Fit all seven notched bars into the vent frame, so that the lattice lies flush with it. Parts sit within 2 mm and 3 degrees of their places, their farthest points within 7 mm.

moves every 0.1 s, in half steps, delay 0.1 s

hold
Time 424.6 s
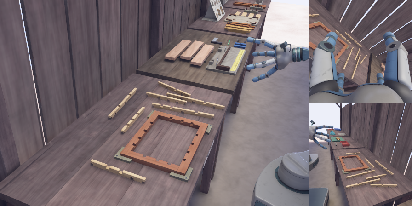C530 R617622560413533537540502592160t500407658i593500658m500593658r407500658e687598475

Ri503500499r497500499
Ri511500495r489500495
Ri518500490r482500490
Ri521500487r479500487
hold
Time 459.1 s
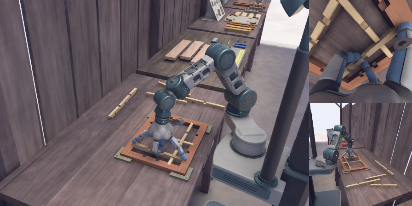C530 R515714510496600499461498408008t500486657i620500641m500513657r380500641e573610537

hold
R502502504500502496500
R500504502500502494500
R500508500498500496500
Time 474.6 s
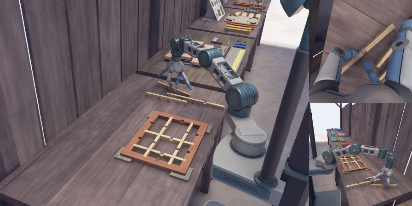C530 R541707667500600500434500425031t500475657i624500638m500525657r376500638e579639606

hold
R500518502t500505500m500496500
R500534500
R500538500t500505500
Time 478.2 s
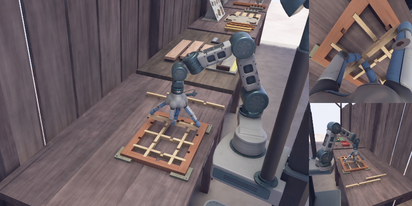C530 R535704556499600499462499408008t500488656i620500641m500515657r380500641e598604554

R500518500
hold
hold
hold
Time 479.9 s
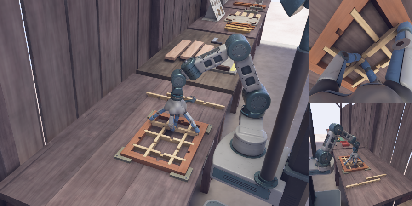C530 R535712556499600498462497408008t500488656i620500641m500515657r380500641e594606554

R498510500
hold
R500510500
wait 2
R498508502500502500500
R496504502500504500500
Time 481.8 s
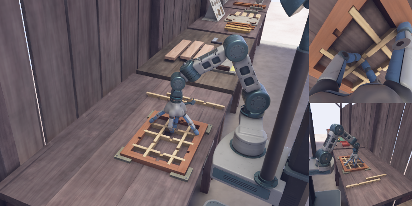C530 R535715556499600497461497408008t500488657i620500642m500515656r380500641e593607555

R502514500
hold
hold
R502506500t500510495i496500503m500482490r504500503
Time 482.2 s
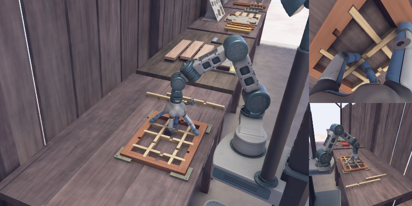C530 R535715556499600497461497408008t500488657i620500641m500515656r380500641e592607555

R502500500t500501499i499500500m500498499r501500500
R502500500t500498500i501500500m500502500r500500501
R502498500t500496500i500500501m500504500
R502490502t500490500i500500501m500508500r499500500
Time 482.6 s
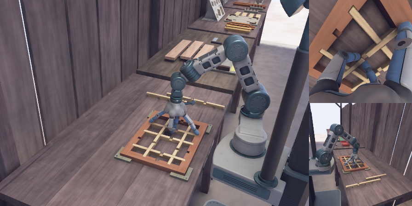C530 R535715556499600497462497408012t500486657i621500641m500517657r379500640e593606555

R502480502t500490500i502500498m500509500r498500499
R504464508m500505500r498500498
R509450518i503500497r498500498
R520450543
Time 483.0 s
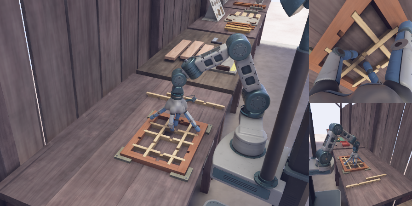C530 R536709558499600497462497408030t500476657i622500640m500525657r377500640e595605555

R535458568t500500501
R548476594
R557490610502502498500
R563498621
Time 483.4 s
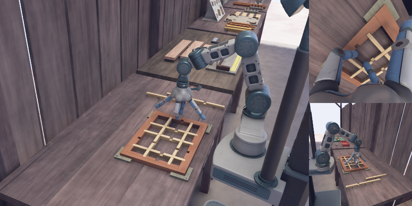C530 R545702577499600498461497408030t500476658i624500639m500525657r377500639e606602559

R563498621e531508527
R563500623e527514531
R565500623504502500500
R563500623
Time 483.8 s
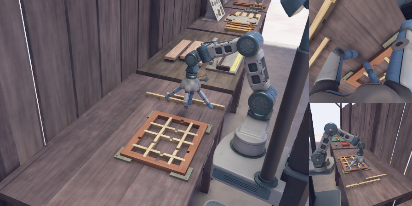C530 R559702603499600498461498408030t500476658i624500638m500525657r377500639e611604566

R561502619
R558506608
R548512594
R533518565504500498500
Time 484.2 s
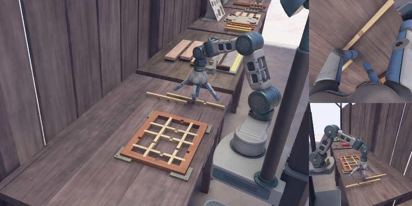C530 R571703626499600499461498408030t500476658i624500638m500525657r377500639e613608576

R520524539
R507520518
R500514506
hold
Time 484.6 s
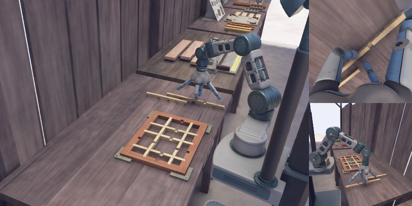C530 R574707631500600500461500408030t500476658i624500638m500525657r377500639e612610579

hold
hold
hold
R500518500t500506500m500496501
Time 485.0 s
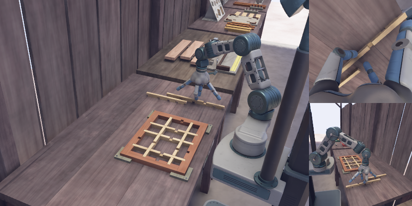C530 R574707631500600500461500408030t500476658i624500638m500525657r377500639e612610579

R500536500
R500538500t500506499m500496500
R500528500t500506500m500494500
R500516500t500505500m500494500e502512504
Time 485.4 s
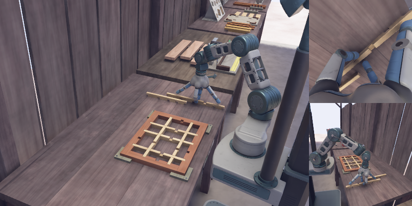C530 R574714631500600500461500408018t500483658i624500638m500520658r376500639e611612581

R500508500t500505500m500495500
Rt500506500m500494500
R500500500t500504498m500494497
R500492500t500511493i498500502m500482490r502500502
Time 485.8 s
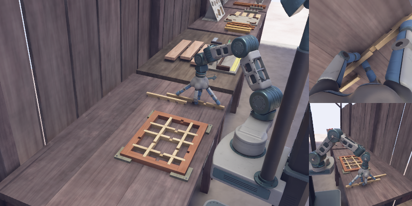C530 R574715631500600500461500408010t500487659i624500638m500516659r376500639e611613581

R500482498t500518488i494500505m500472481r506500505
R498462496500502500500t500520487i493500506m500470479r507500506
R496446492500504500500i493500506m500470479r507500506
R487442473500514500500
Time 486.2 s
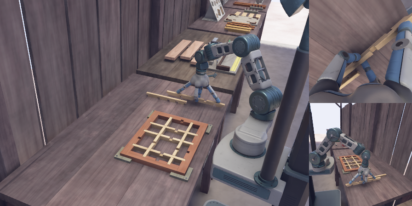C530 R574708630500600500459500409008t500488657i621500641m500515657r379500641e613610579

R476448449500524500500
R463464420500534500500i492500506r508500506
R454480400500544500500
R451494388498550500500
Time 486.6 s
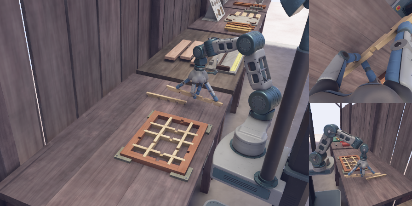C530 R568700618500600501442501418008t500488657i621500641m500515657r380500642e614606572

R447498384498552502500
R447500382498552502500
R447500382498552500500
R447500382498552500500
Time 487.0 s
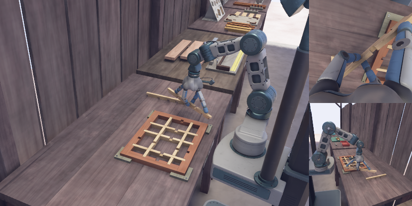C530 R556700591500600501413500450008t500488657i621500641m500515657r380500642e612601560

R447500382498552502500e485500473
R447500382498552502500e479504475
R447500382498552502500
R445500382498552502500
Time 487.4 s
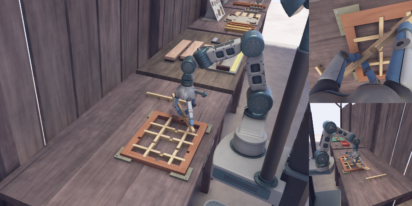C530 R546700569499600501402500482008t500488657i621500641m500515657r380500642e610601556

R445502382498552502500
R449500386498550502500
R450500392498548502500
R460500412498540500500
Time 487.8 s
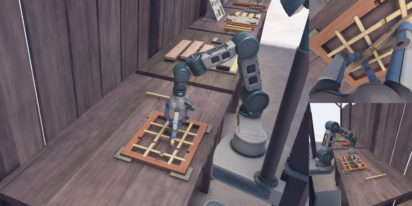C530 R534700542499600502403498524008t500488657i621500641m500515657r380500642e598602549

R471502435498530500500
R482510461498518502500
R491518484498508502500
R496526496e492512494
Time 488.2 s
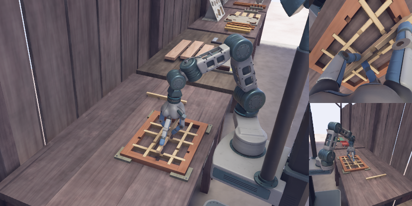C530 R529702532499600501408498538008t500488657i621500641m500515657r380500642e592603547

R500532502
R502526500
R500516500
hold
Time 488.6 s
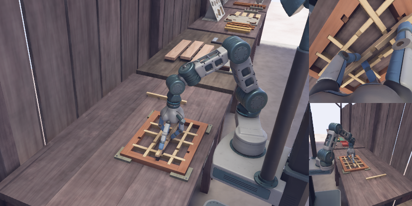C530 R529707532499600501408498538008t500488657i621500641m500515657r380500642e590605546

hold
R500500500
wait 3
R500500500
R502504500
R502508500t500518489i493500505m500469479r507500505
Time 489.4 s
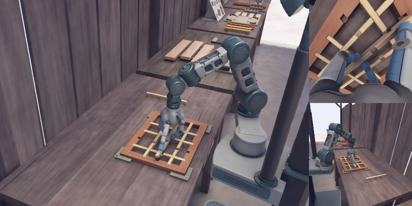C530 R529708532499600501408498538008t500488657i621500641m500515657r380500642e590605546

R502508500
R500508500
R500510500
R500510500
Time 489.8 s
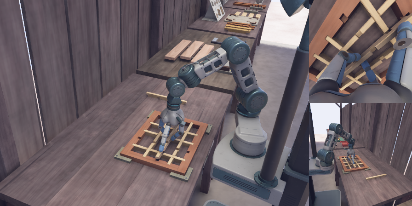C530 R529710532499600501408498538008t500488657i620500641m500515657r380500642e590606546

R500510500
R500510502
R500512502
R500512500
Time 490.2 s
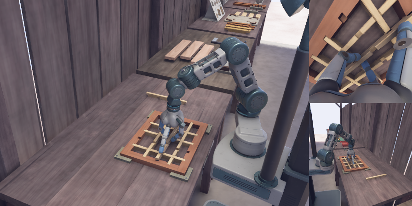C530 R529712532498600500408498538008t500488657i621500641m500515657r380500642e589606545

R500512500
R500510500
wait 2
R500506502
R500502502502500500500
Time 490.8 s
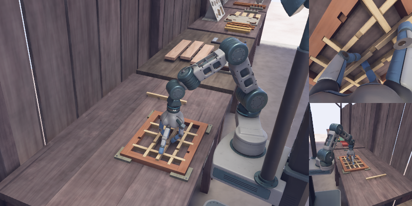C530 R529712532498600500408498538008t500488657i621500641m500515657r380500641e588607545

R502500504
R502498504
hold
R500502502500500500500
R500506502
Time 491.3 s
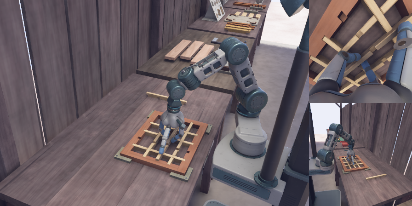C530 R529713532498600501408498538008t500488657i621500641m500515657r381500642e589607545

R500508500
R498510498
R498510498
R500510500
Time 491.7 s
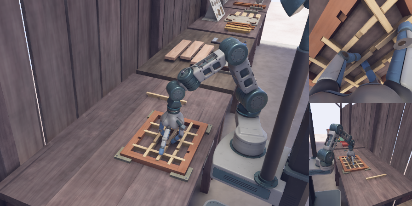C530 R529714532498600501408498538008t500488657i620500641m500515657r381500642e588607545

R500510500
R500512500
R500514500
R500516500
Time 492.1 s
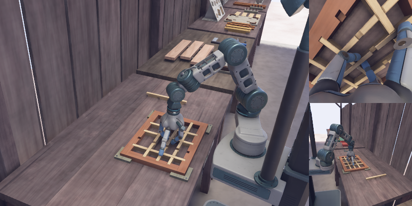C530 R529715532498600501408497538008t500488657i620500641m500515657r380500641e587607545

hold
Rt500520488m500470480
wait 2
R500508500t500510494i497500503m500484491r503500503
R500500500t500499500i501500500m500499500r501500500
R500498500t500498500i499500500m500502500r500500499
R500498500t500496500i501500499m500504500r500500499
